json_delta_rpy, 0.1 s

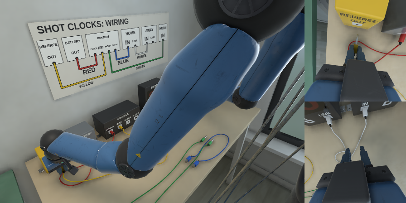R 547 -379 111, 38 0 -93, 0 -100 0, 31. L 612 382 55, 38 0 -93, -1 -100 0, 12. Base. Camera -6 448 640, 63 -61 -49, -71 -71 -3

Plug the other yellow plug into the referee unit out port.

{"left": {"position": {"x": 7.2, "y": 1.0, "z": -2.2}, "grip": 0.00}}
